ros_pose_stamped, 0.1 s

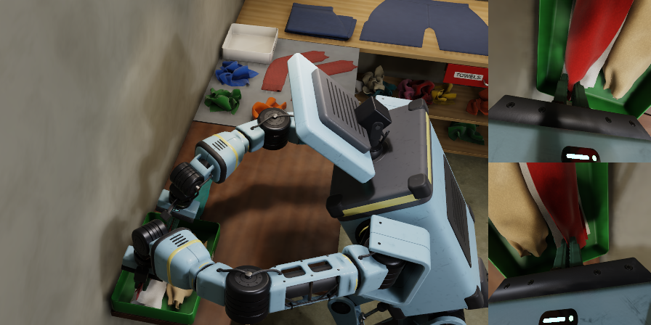R 646 73 66, 26 3 -96, 97 0 26, 4. L 663 283 65, 21 -1 -98, -98 -1 -21, 10. Base. Camera 231 1203 1387, 13 -73 -67, -98 -20 3
right_pose: {position: {x: 0.6456, y: 0.0735, z: 0.0659}, orientation: {x: 0.699, y: 0.703, z: 0.105, w: 0.082}}
right_gripper: {position: 0.0035}
left_pose: {position: {x: 0.6630, y: 0.2828, z: 0.0647}, orientation: {x: -0.706, y: 0.701, z: -0.079, w: 0.069}}
left_gripper: {position: 0.0098}
base: {forward: 0.0000, left: 0.0000, turn_left: 0.000}

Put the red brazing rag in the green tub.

right_pose: {position: {x: 0.6352, y: 0.0736, z: 0.0482}, orientation: {x: 0.702, y: 0.705, z: 0.084, w: 0.064}}
right_gripper: {position: 0.0061}
left_pose: {position: {x: 0.6582, y: 0.2823, z: 0.0498}, orientation: {x: -0.707, y: 0.703, z: -0.059, w: 0.049}}
left_gripper: {position: 0.0049}
base: {forward: -0.0001, left: 0.0000, turn_left: 0.000}
